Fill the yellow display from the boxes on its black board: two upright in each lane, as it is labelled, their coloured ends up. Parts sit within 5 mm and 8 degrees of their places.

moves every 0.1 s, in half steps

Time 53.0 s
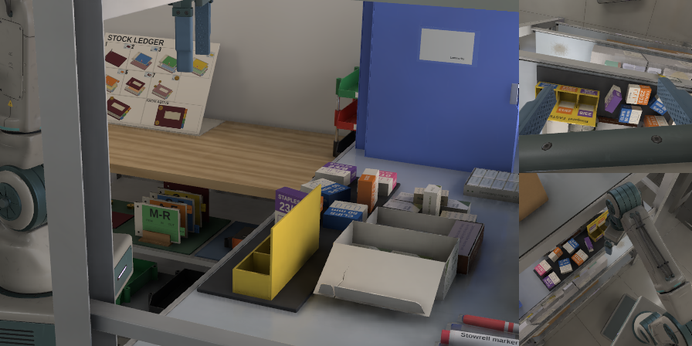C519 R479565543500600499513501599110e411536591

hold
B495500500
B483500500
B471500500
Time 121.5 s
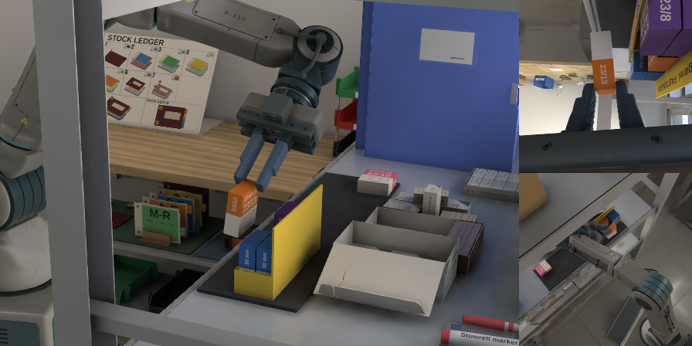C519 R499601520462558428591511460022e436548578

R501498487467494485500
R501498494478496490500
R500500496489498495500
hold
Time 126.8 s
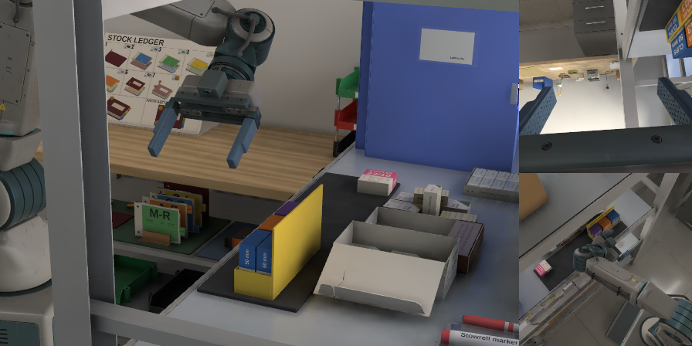C519 R479595530469557424592500462110e413538590

done
